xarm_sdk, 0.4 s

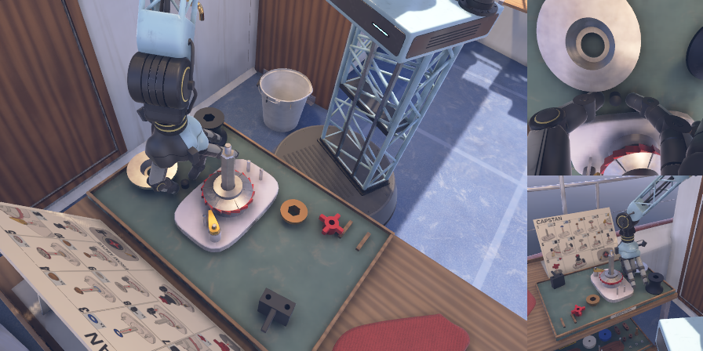R 704 213 37, -4 -4 -100, -95 -30 4, 29, tips 0 -27 176, 30 125 157, 0 25 178, -30 123 159. Camera 820 709 699, -34 -51 -79, -88 47 7
arm.set_servo_cartesian([704.0, 213.1, 36.9, 177.4, -1.4, -72.6])
arm.set_gripper_position(163)
arm.move_thumb(0.0, -27.1, 175.7)
arm.move_index(30.3, 124.6, 156.8)
arm.move_middle(0.0, 25.3, 177.8)
arm.move_ring(-30.3, 122.9, 158.7)

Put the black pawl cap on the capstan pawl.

arm.set_servo_cartesian([703.1, 213.1, 35.7, 177.4, -1.4, -72.1])
arm.set_gripper_position(107)
arm.move_thumb(0.0, -22.1, 175.7)
arm.move_index(30.3, 124.6, 156.0)
arm.move_middle(0.0, 20.2, 177.9)
arm.move_ring(-30.3, 125.3, 156.3)
